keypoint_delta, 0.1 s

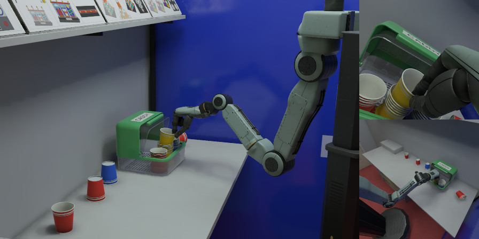R -14 584 1943, -39 91 14, -79 -41 46, 0, tips 20 46 149, 24 60 150, 8 54 75, -13 52 67. Base. Camera 742, 0 26 97, 100 -1 0

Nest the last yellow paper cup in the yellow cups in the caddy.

R473509509538510486529514491t502512496i500495498m500499501r500500500
